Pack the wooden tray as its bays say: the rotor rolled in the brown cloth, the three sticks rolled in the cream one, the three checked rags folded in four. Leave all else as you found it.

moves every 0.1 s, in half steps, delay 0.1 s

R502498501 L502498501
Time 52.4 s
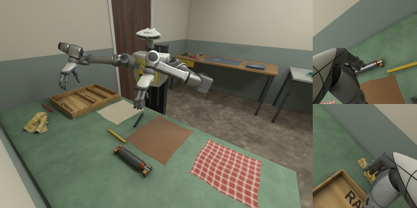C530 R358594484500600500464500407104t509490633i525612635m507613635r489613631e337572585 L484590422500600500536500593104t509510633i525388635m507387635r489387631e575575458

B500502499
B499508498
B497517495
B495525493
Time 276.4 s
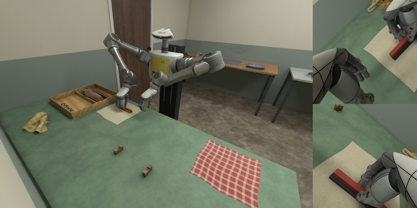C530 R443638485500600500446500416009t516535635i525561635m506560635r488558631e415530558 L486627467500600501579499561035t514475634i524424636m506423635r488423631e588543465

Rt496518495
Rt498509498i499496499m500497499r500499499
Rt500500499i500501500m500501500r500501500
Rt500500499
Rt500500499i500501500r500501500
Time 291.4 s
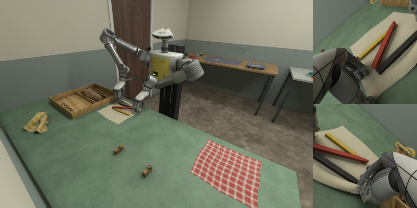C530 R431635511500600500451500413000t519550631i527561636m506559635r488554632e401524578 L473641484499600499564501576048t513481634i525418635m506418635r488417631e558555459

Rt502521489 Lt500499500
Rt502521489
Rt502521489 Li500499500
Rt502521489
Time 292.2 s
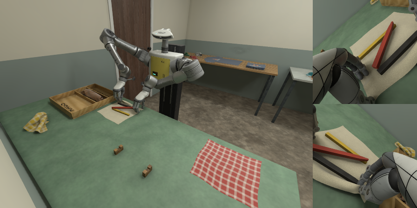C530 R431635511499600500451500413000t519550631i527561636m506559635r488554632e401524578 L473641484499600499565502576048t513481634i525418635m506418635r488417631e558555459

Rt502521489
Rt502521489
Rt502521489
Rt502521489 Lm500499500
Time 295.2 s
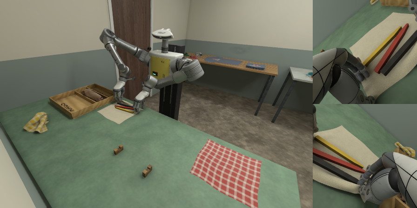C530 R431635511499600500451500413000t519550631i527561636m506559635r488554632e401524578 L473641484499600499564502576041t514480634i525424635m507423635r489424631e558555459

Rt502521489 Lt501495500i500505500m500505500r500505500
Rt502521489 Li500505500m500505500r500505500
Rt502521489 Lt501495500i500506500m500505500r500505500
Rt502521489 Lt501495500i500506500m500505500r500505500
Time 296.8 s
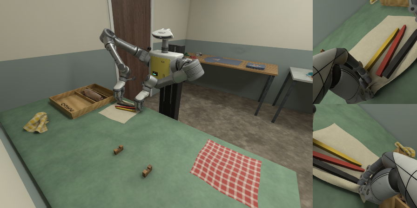C530 R431635511499600500451500413000t519550631i527561636m506559635r488554632e401524578 L473641484500600499565501576009t515468636i525439636m507447636r489448632e558555459

Rt502521489 Lt502489499
Rt502521489 Lt502489497i500504499m499503499
Rt502521489 Lt503477492i499511497m499507497
Rt502521489 Lt504467486i498517494m499510495
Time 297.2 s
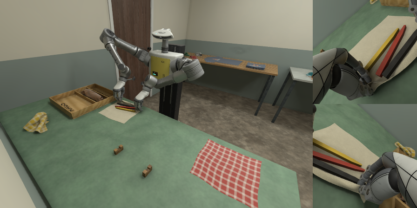C530 R431635511499600500451500413000t519550631i527561636m506559635r488554632e401524578 L473641484500600499565501576003t516462636i525439635m507447636r489448632e558555459

Rt502521489 Lt504465484i497516493m499511494
Rt502521489 Lt504466484
Rt502521489 Lt504466484
Rt502521489 Lt504466484m497510494
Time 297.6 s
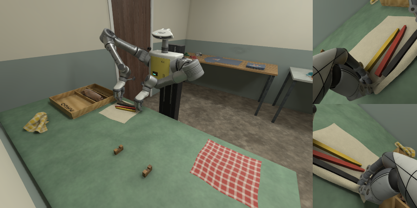C530 R431635511500600500451500413000t519550631i527561636m506559635r488554632e401524578 L472641484499600499564501576000t517459635i524444634m508448636r489448632e558555459

Rt502521489 L502506501t504466484
Rt502521489 L502504501t504466484
Rt502521489 L503500502t504467485
Rt502521489 L503496502t504467485
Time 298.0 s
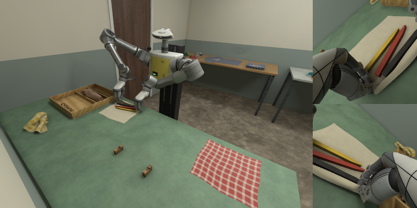C530 R431635511500600500451500413000t519550631i527561636m506559635r488554632e401524578 L472641484499600499564501576000t517458635i524444634m505448636r489448632e558555459

Rt502521489 L502492501t504467485
Rt502521489 L502488501t504467485
Rt502521489 L503486502t504468485
Rt502521489 L502486504t504468484
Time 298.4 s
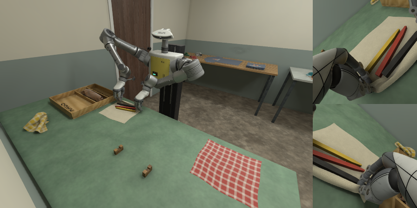C530 R431635511500600500451500413000t519550631i527561636m506559635r488554632e401524578 L473640484499600499564501577000t517458635i524443635m505447636r489448632e558554459

Rt502521489 L503484502t504468484
Rt502521489 L503482502t504468485
Rt502521489 L504480501t504468485
Rt502521489 L504480501t504468485
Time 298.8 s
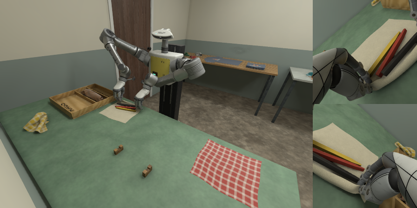C530 R431635511500600500451500413000t519550631i527561636m506559635r488554632e401524578 L473637484499600499564501577000t517458635i524443635m505448636r489448632e559552459

Rt502521489 L503484502t504468485
Rt502521489 Lt504468485
Rt502521489 Lt504468485
Rt502521489 Lt504468485
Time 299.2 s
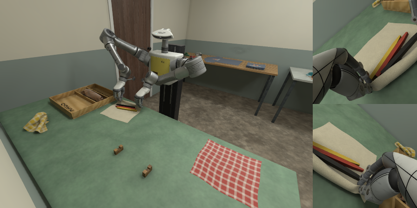C530 R431635511500600500451500413000t519550631i527561636m506559635r488554632e401524578 L474634484499600499564501577000t517458635i524443635m505447636r489448632e561550459

Rt502521489 Lt504468485
Rt502521489 Lt504468485
Rt502521489 Lt504468485
Rt502521489 Lt504468485
Rt502521489 Lt504468485
R498496499505498496500t502521489 L500498497505498496500t504468485
R495494494512496494500t502521489 L496496492512496491500t504468485
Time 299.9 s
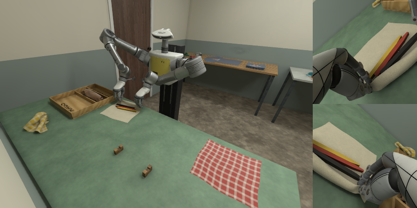C530 R431635511500600500451500413000t519550631i527561636m506559635r488554632e401524578 L474634484500600499564501577000t517458635i524443635m505448636r489448632e561550459

R491492488516496492500t502521489 L495494491514496488500t504468485e491470508
R490494487516496492500t502521489 L495494491514496488500t504468485
R491494485515496491500t502521489 L495494491514496488500t504468485
R491494485515494491500t502521489 L493496490514496488500t504468485
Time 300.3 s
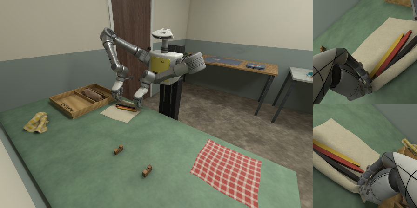C530 R430634509505599512455513412000t519550631i527561636m506559635r488554632e402522578 L473634482508599510561487578000t517458635i524443635m505447636r489448632e560545461

R490496487516494489500t502521489 L493496490514496488500t504468485
R490498487517494491500t502521489 L493496490515496487500t504468485
R493500487516494492500t502521489 L494498488516496489500t504468485
R493500487516494492500t502521489 L494500488516496489500t504468485
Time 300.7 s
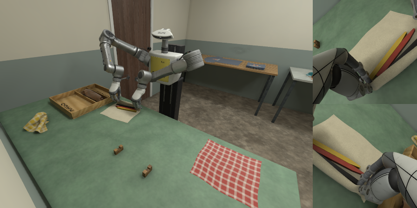C530 R428634506510596525460527413000t519550631i527561636m506559635r488554632e400526578 L471633480516596522557473577000t517458635i524443635m505447636r489448632e557542462

R494500485517496491500t502521489 L494500485514496488500t504468485
R493500487517496491500t502521489 L493498487514496488500t504468485
R492500484516494492500t502521489 L493500487516496489500t504468485
R492502484516494492500t502521490 L493500487516496489500t504468485
